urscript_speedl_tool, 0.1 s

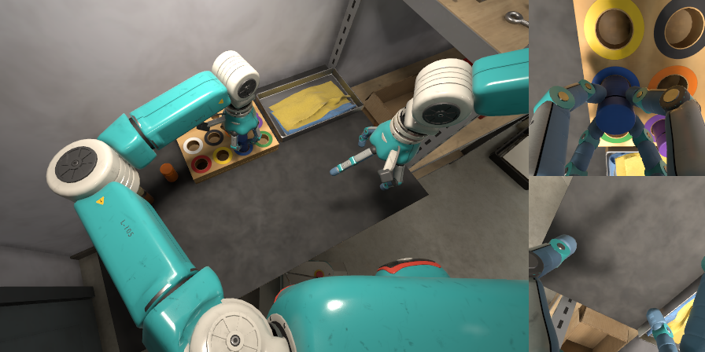R 253 471 242, 0 100 1, -28 -1 96, 92, tips 0 -53 123, 96 0 108, 0 52 123, -96 0 109. L -38 565 358, 1 100 0, -94 1 33, 27, tips 0 20 123, 22 0 123, 0 -20 122, -18 0 123. Base. Camera 642, 3 91 40, 100 -4 0

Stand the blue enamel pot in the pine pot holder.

speedl(in_tool([0.000, 0.000, 0.000, 0.00, 0.00, 0.00]), a=5) # right
rq_move(68) # right
set_thumb([0.000, 0.000, 0.000]) # right
set_index([0.000, 0.000, 0.000]) # right
set_middle([0.000, 0.000, 0.000]) # right
set_ring([0.000, 0.000, 0.000]) # right
speedl(in_tool([0.001, -0.003, 0.019, 0.00, 0.00, 0.00]), a=5) # left
rq_move(231) # left
set_thumb([0.000, 0.000, 0.000]) # left
set_index([0.000, 0.000, 0.000]) # left
set_middle([0.000, 0.000, 0.000]) # left
set_ring([0.000, 0.000, 0.000]) # left
set_base([0.000, 0.000, 0.00])
